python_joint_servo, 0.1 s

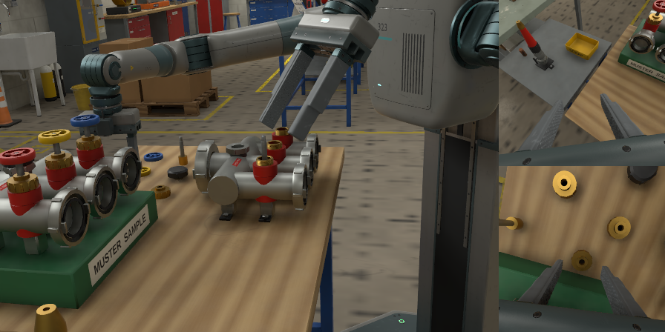R joints 80 37 -78 77 -99 94 159, 712 -291 78, -1 -1 -100, -86 52 0, 72. L joints 122 58 -103 132 75 -80 -103, 584 277 312, 61 1 -79, 3 -100 0, 70. Torso joints 683. Base. Camera 950 925 513, -40 -85 -33, -89 45 -6
right.servo_j([1.393, 0.650, -1.357, 1.340, -1.735, 1.646, 2.781])
right.gripper.move(0.072)
left.servo_j([2.134, 1.008, -1.800, 2.308, 1.312, -1.391, -1.789])
left.gripper.move(0.070)
torso.move(0.683)
base.move(0.000, 0.000, 0.000)

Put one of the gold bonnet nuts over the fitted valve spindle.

right.servo_j([1.354, 0.648, -1.366, 1.334, -1.757, 1.605, 2.784])
